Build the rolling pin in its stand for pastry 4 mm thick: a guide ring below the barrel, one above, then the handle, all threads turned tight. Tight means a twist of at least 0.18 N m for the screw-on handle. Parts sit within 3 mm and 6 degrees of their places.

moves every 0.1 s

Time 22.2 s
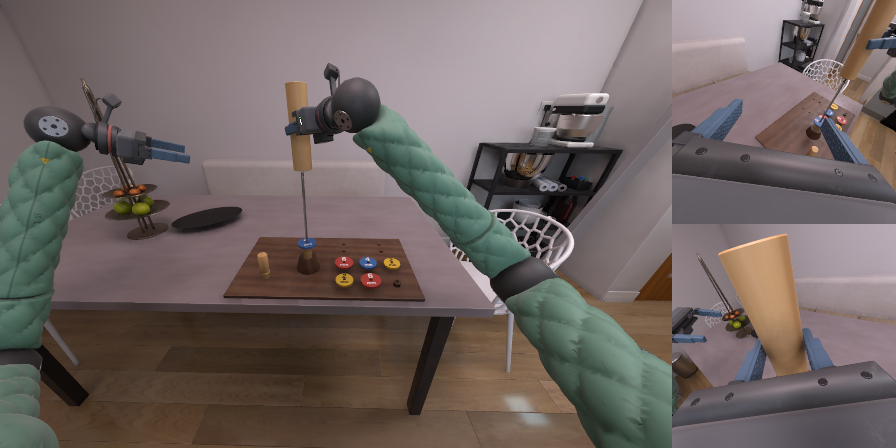C528 R474515404440524576578499562049e599583338 L398529405577531556557507418110e335616308

hold
R501498498
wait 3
R500499498
R500501498500501500500
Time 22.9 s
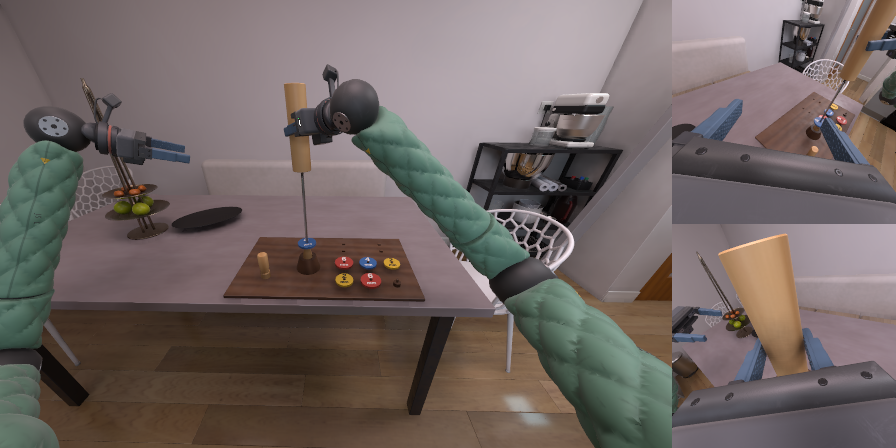C528 R473515404440525576578500562049e599583338 L398529405577531556557507418110e335616308

R501503499
R501504499
R501504499
R500503499
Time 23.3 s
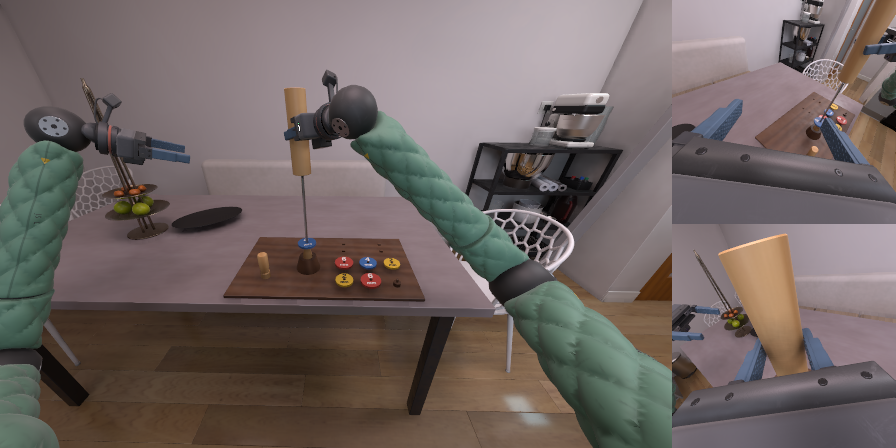C528 R473518404440525576579500562049e599585338 L398529405577531556557507418110e335616308

R500503499
R500503499
R501503499
R501503498
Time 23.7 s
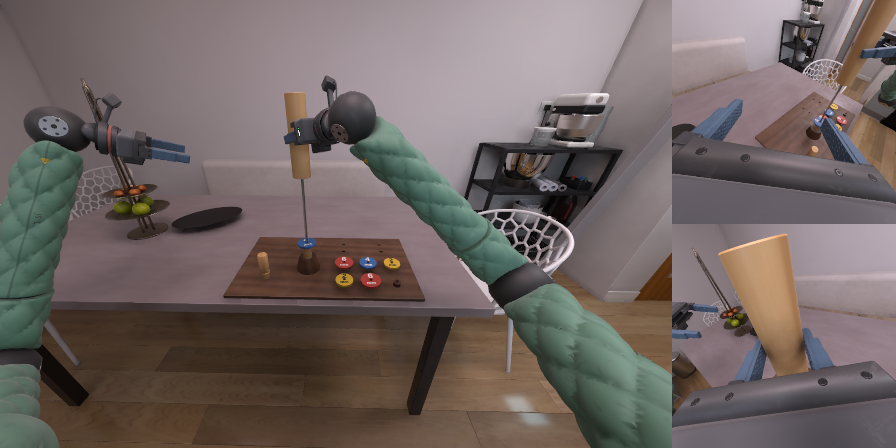C528 R473520404440525576579500562049e599587337 L398529405577531556557507418110e335616308

R501502498
hold
hold
hold
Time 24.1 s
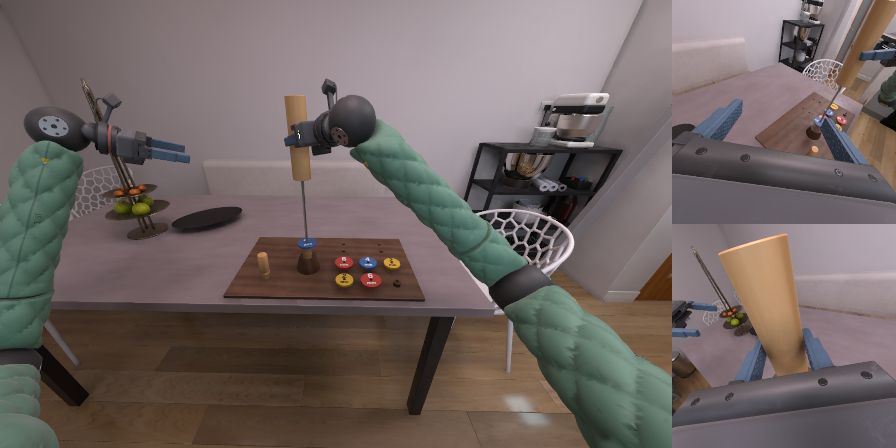C528 R473521404440525576579500562049e599587337 L398529405577531556557507418110e335616308

R502503497501500501500
R502509496
R503516496502500502500
R503520497
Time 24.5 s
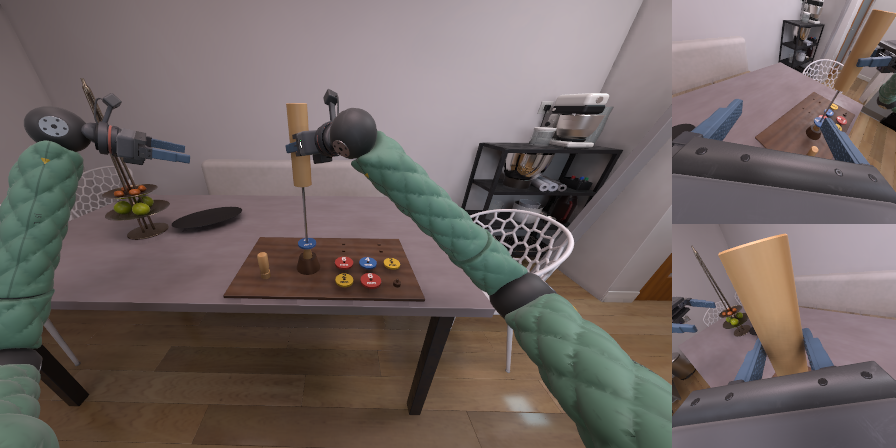C528 R474526403440522577579500562049e600592336 L398529406577531556557507418110e335616308

R502531497
R501540498
R500545498
R500547498
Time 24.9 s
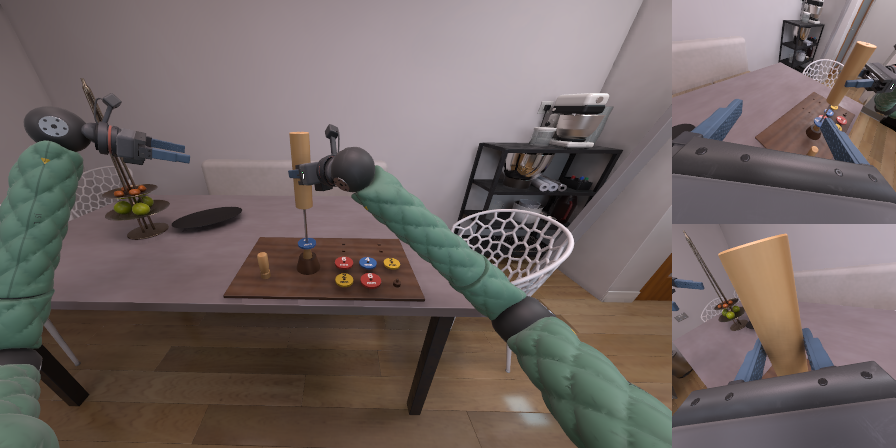C528 R474544403440522577579500562049e602605331 L398529406577531556557507418110e335616308

R501547499
R501546499
R500543498e505532483
R500538498e503526485
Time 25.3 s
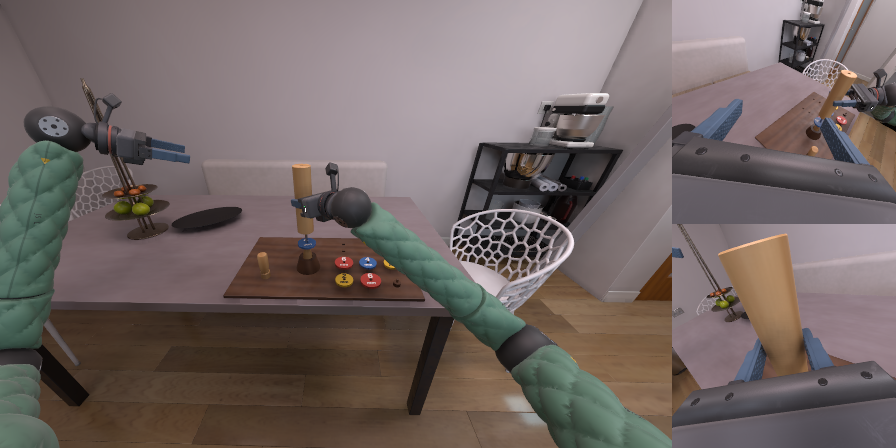C528 R474564403440522577579500562049e604620324 L398529406577531556557507418110e335616308

R501526499e502519489
R501518499e500514492
R501510499e500509495
R500507498e499506497
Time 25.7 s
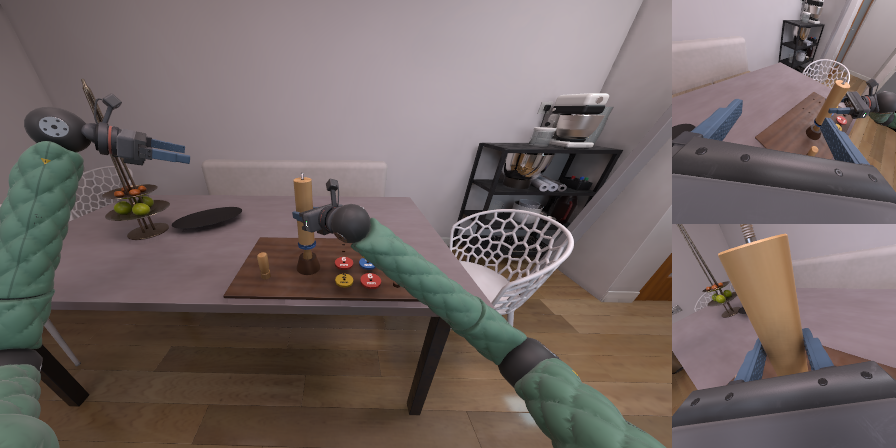C528 R474572403440522577579500562049e605626320 L398530406577531556557507418110e335616308

hold
R501499499
R501498499
hold
R500498499501500500519
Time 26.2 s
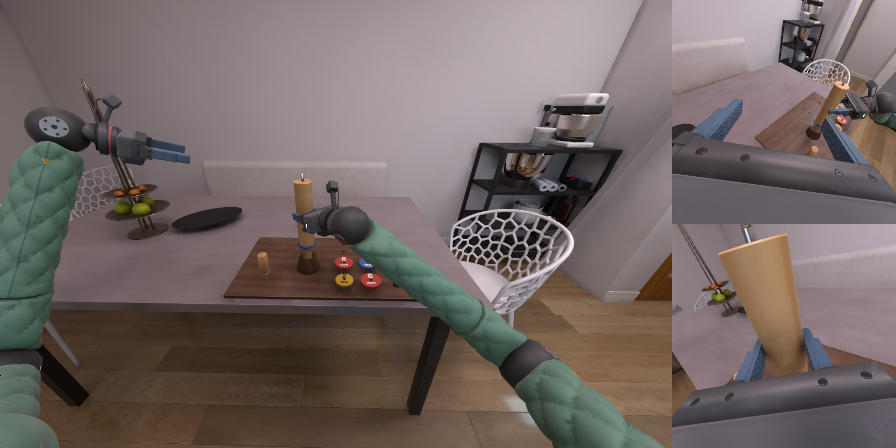C528 R474573403440522577579500562049e605627319 L398530406577531556557507418110e335616308

hold
hold
hold
R501499498
